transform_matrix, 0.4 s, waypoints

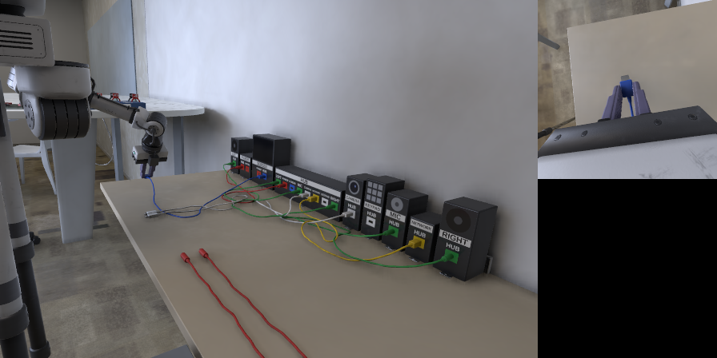R 508 399 60, -5 49 -87, 99 11 0, 20. Base. Camera 215 -871 380, 53 81 -25, 84 -54 4
matrix: -0.090 0.994 -0.054 0.508 0.863 0.105 0.495 0.399 0.498 -0.002 -0.867 0.060; gripper: 0.020
base: 0.000 0.000 0.000

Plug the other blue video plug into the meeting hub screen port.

matrix: 0.152 0.985 0.080 0.567 0.855 -0.172 0.490 0.336 0.496 -0.006 -0.868 0.113; gripper: 0.000
